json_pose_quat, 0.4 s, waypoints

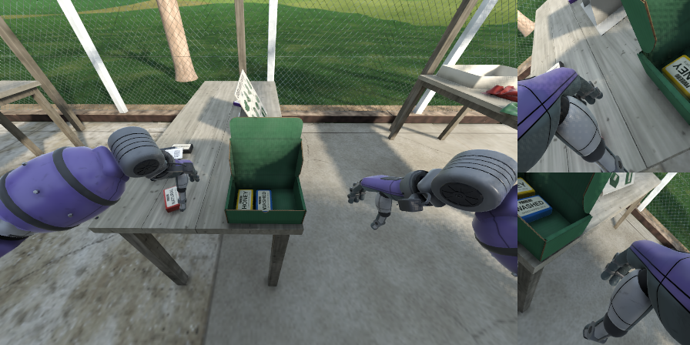R 437 -273 911, -7 -1 -100, 97 21 -7, 68, tips 15 6 125, 21 89 125, 4 88 125, -12 89 121. L 512 204 901, -10 1 -99, -99 -1 10, 96, tips 15 13 123, 21 -107 124, 4 -108 125, -13 -108 121. Base. Head 0 43. Camera 178 0 1290, 73 0 -68, 0 -100 0
{"right": {"position": [0.437, -0.273, 0.911], "rotation": [0.023, -0.627, -0.778, 0.027], "gripper": 0.068, "thumb": [0.015, 0.006, 0.125], "index": [0.021, 0.089, 0.125], "middle": [0.004, 0.088, 0.125], "ring": [-0.012, 0.089, 0.121]}, "left": {"position": [0.512, 0.204, 0.901], "rotation": [0.032, 0.710, -0.702, -0.040], "gripper": 0.096, "thumb": [0.015, 0.013, 0.123], "index": [0.021, -0.107, 0.124], "middle": [0.004, -0.108, 0.125], "ring": [-0.013, -0.108, 0.121]}, "base": [0.000, 0.000, 0.000], "head": [-0.001, 0.752]}

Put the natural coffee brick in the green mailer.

{"right": {"thumb": [0.015, 0.005, 0.124]}, "left": {"position": [0.572, 0.303, 0.909], "rotation": [0.000, 0.853, -0.522, 0.000], "middle": [0.004, -0.108, 0.124], "ring": [-0.012, -0.108, 0.121]}}
